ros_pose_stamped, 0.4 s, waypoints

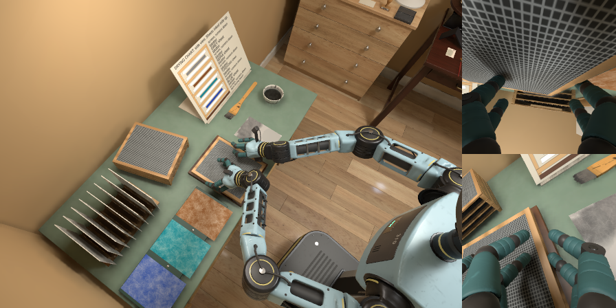R 706 15 875, 77 16 -62, -12 -92 -38, 24, tips 18 -20 131, 19 20 131, -19 20 131, -19 -20 131. L 677 167 876, 73 15 -67, -33 93 -14, 89, tips 18 53 131, 19 -53 131, -19 -53 131, -19 53 131. Base. Camera 379 444 1853, 29 -35 -89, -71 -70 4
right_pose: {position: {x: 0.7057, y: 0.0154, z: 0.8750}, orientation: {x: -0.889, y: 0.136, z: -0.410, w: 0.153}}
right_gripper: {position: 0.0238}
right_thumb: {thumb_x: 0.0182, thumb_y: -0.0198, thumb_z: 0.1312}
right_index: {index_x: 0.0186, index_y: 0.0202, index_z: 0.1311}
right_middle: {middle_x: -0.0186, middle_y: 0.0201, middle_z: 0.1311}
right_ring: {ring_x: -0.0186, ring_y: -0.0200, ring_z: 0.1308}
left_pose: {position: {x: 0.6769, y: 0.1669, z: 0.8763}, orientation: {x: -0.181, y: 0.895, z: 0.004, w: 0.407}}
left_gripper: {position: 0.0894}
left_thumb: {thumb_x: 0.0179, thumb_y: 0.0529, thumb_z: 0.1306}
left_index: {index_x: 0.0186, index_y: -0.0526, index_z: 0.1311}
left_middle: {middle_x: -0.0186, middle_y: -0.0529, middle_z: 0.1308}
left_ring: {ring_x: -0.0186, ring_y: 0.0529, ring_z: 0.1308}
base: {forward: 0.0000, left: 0.0000, turn_left: 0.000}

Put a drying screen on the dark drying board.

right_pose: {position: {x: 0.7048, y: 0.0182, z: 0.8738}, orientation: {x: -0.888, y: 0.138, z: -0.409, w: 0.156}}
right_gripper: {position: 0.0241}
right_thumb: {thumb_x: 0.0182, thumb_y: -0.0195, thumb_z: 0.1312}
right_index: {index_x: 0.0186, index_y: 0.0204, index_z: 0.1312}
right_middle: {middle_x: -0.0186, middle_y: 0.0076, middle_z: 0.1271}
right_ring: {ring_x: -0.0186, ring_y: -0.0197, ring_z: 0.1307}
left_pose: {position: {x: 0.6771, y: 0.1643, z: 0.8752}, orientation: {x: -0.182, y: 0.895, z: 0.001, w: 0.407}}
left_gripper: {position: 0.0747}
left_thumb: {thumb_x: 0.0189, thumb_y: 0.0450, thumb_z: 0.1326}
left_index: {index_x: 0.0186, index_y: -0.0526, index_z: 0.1307}
left_middle: {middle_x: -0.0186, middle_y: -0.0532, middle_z: 0.1308}
left_ring: {ring_x: -0.0186, ring_y: 0.0527, ring_z: 0.1307}
base: {forward: -0.0002, left: 0.0000, turn_left: 0.000}
